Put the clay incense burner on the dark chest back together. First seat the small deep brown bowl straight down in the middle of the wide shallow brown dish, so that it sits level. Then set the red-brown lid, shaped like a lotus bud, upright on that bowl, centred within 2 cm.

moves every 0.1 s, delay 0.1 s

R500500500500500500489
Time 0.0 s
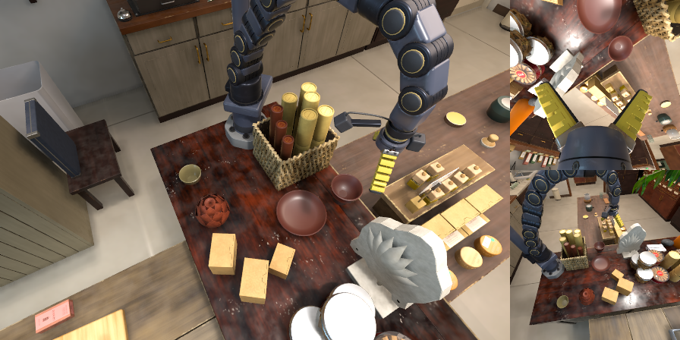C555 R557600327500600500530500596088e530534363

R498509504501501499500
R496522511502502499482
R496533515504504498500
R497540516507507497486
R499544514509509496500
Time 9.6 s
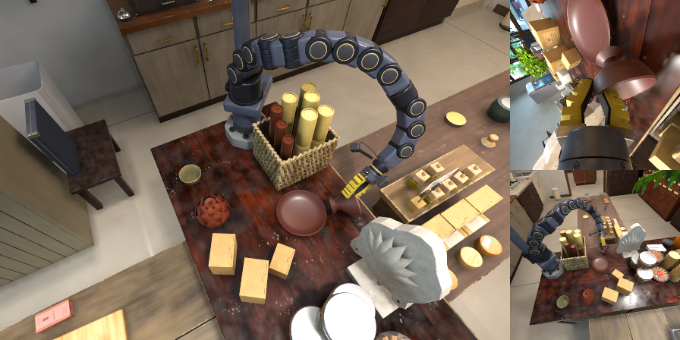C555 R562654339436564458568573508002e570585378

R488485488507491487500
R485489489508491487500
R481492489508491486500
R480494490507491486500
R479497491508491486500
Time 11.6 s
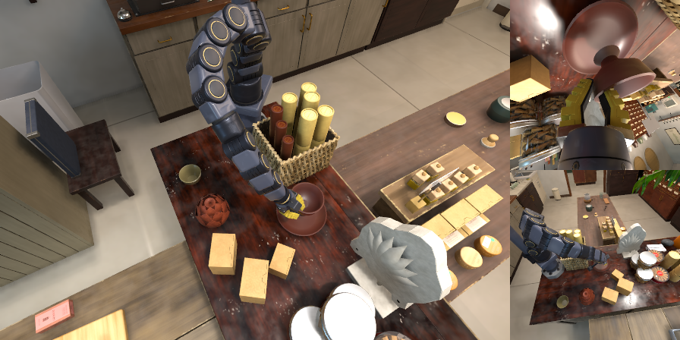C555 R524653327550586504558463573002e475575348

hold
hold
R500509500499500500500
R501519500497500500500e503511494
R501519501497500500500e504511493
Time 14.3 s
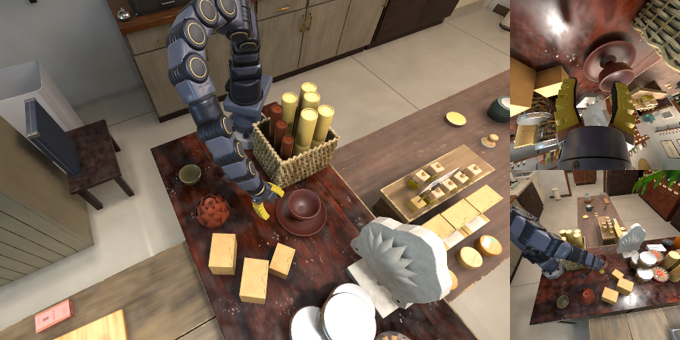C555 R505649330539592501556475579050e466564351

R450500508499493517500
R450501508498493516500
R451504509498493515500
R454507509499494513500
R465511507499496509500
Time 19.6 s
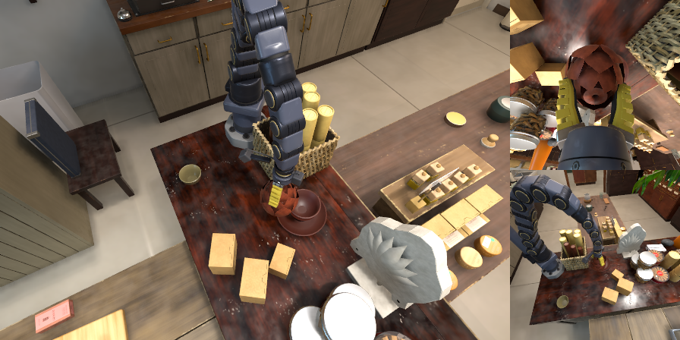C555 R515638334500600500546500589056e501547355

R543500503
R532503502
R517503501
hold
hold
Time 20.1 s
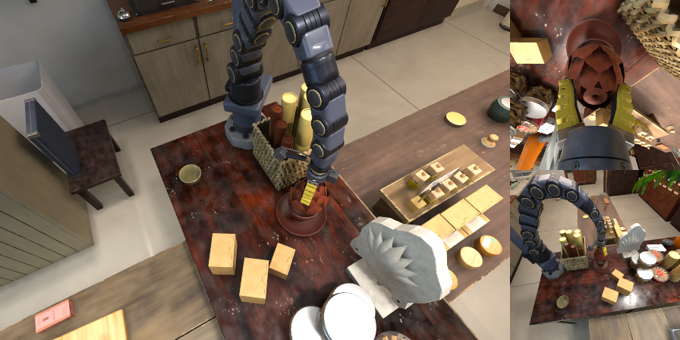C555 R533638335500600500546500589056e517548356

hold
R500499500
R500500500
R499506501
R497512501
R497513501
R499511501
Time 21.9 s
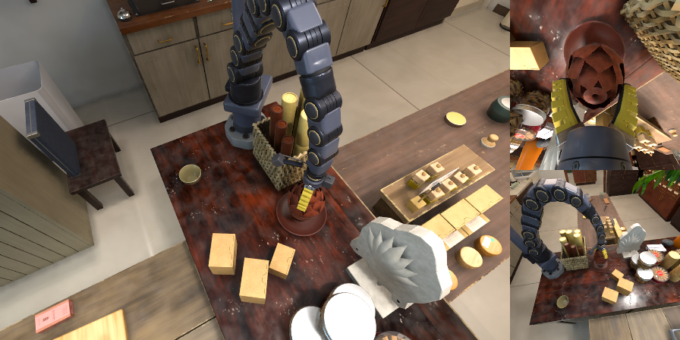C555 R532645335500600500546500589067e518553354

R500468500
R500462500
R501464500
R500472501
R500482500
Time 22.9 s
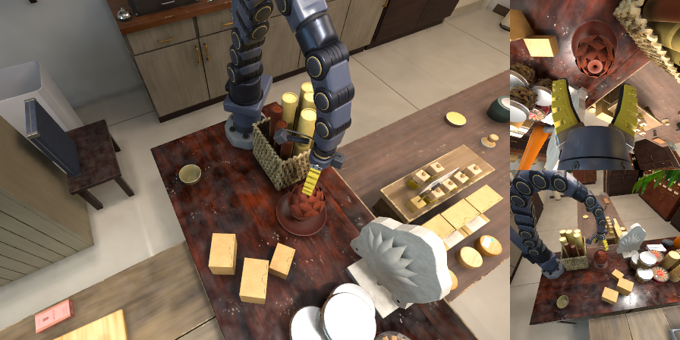C555 R532624335500600500546500589066e512539362

hold
hold
hold
hold
hold
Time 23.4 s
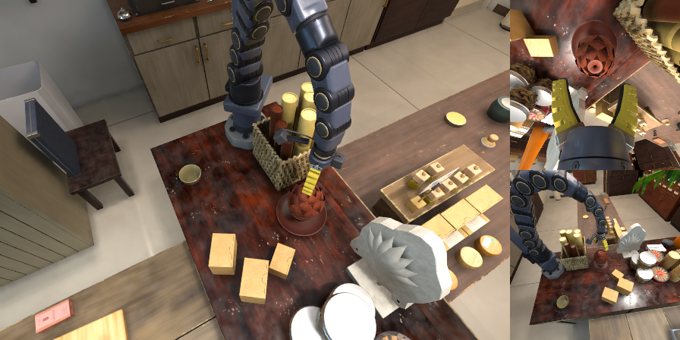C555 R532624335500600500546500589066e512539362

done
